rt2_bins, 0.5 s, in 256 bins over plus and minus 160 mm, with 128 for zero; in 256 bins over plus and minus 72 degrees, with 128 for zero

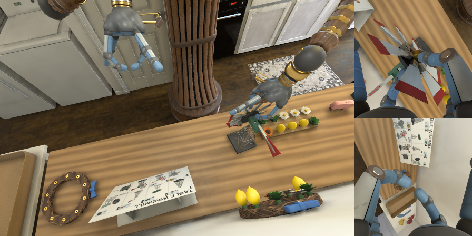R 606 -400 1351, 62 -19 -76, 45 -70 54, 17, tips 0 -19 163, 146 0 158, 0 18 163, -146 0 157. L 736 84 1075, 7 -36 -93, -99 -13 -2, 35, tips 0 28 179, 143 0 160, 0 -27 179, -145 0 158. Base. Camera 1043 -287 1754, -47 2 -88, 20 97 -9

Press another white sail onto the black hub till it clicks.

0 128 128 128 128 128 128 231 128 128 128 128 128 128 128 128 128 128 128 128 129 119 130 156 132 129 208 128 128 128 129 128 127 128 128 128 128 128 128 128 128 128
